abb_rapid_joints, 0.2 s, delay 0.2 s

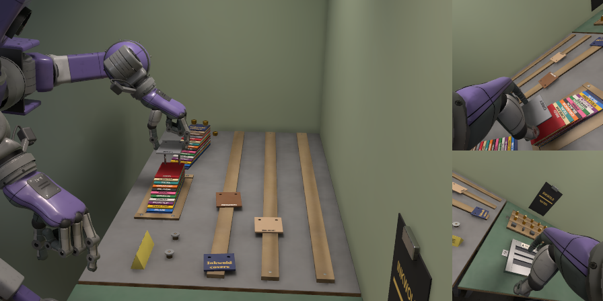R joints 150 101 -102 130 -111 78 -134, 411 -404 124, 0 0 -100, 96 -28 0, 49, tips 15 3 125, 15 90 125, 6 44 74, -10 40 66. L joints 116 52 -75 133 57 -93 76, 473 136 109, 2 1 -100, -100 -1 -2, 35, tips 15 -13 124, 15 -80 126, 6 -45 63, -10 -43 55. Torso joints 350. Base. Camera 703 -1086 558, -7 93 -35, 100 8 0
T_ROB_R: MoveAbsJ [149.6,101.3,-102.4,130.1,-110.8,78.4,-134.4], vmax, fine, tool0;
T_ROB_R: g_MoveTo 48.9;
T_ROB_R: Set_thumb [14.7,2.9,124.6];
T_ROB_R: Set_index [14.9,90.1,125.4];
T_ROB_R: Set_middle [6.5,43.6,73.9];
T_ROB_R: Set_ring [-10.3,39.7,65.6];
T_ROB_L: MoveAbsJ [116.3,52.3,-75.1,133.0,57.1,-92.7,76.4], vmax, fine, tool0;
T_ROB_L: g_MoveTo 34.7;
T_ROB_L: Set_thumb [14.8,-12.8,124.3];
T_ROB_L: Set_index [14.7,-80.5,125.7];
T_ROB_L: Set_middle [6.1,-44.5,62.8];
T_ROB_L: Set_ring [-10.2,-43.4,55.5];
Set_torso [349.5];
Set_base [0.0,0.0,0.0];

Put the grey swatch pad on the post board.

T_ROB_R: MoveAbsJ [149.7,101.6,-102.2,130.3,-110.7,78.6,-134.5], vmax, fine, tool0;
T_ROB_R: g_MoveTo 48.7;
T_ROB_R: Set_thumb [14.8,2.2,124.6];
T_ROB_R: Set_index [15.0,89.9,125.3];
T_ROB_R: Set_middle [6.5,43.0,73.9];
T_ROB_R: Set_ring [-10.3,39.8,65.5];
T_ROB_L: MoveAbsJ [116.4,52.4,-75.0,133.3,57.3,-93.0,76.6], vmax, fine, tool0;
T_ROB_L: g_MoveTo 19.4;
T_ROB_L: Set_thumb [16.1,-26.8,123.2];
T_ROB_L: Set_index [16.0,-66.3,124.4];
T_ROB_L: Set_middle [6.1,-44.6,62.8];
T_ROB_L: Set_ring [-10.2,-43.5,55.4];
Set_base [-2.4,0.1,0.0];
